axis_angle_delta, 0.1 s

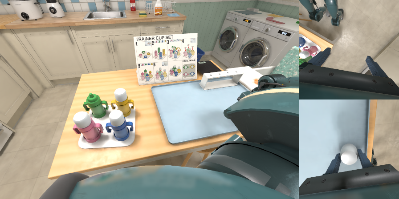R 169 -623 34, 0 0 -100, -98 21 0, 52. L 262 361 372, 0 0 -100, 0 100 0, 110. Base. Head -32 45. Camera 98 -43 520, 60 -37 -71, -53 -85 0

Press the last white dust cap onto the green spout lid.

right position: 0.0 0.0 0.4; gripper: 4.6
left position: 0.0 0.0 0.0
base: 0.0 0.0 0.0
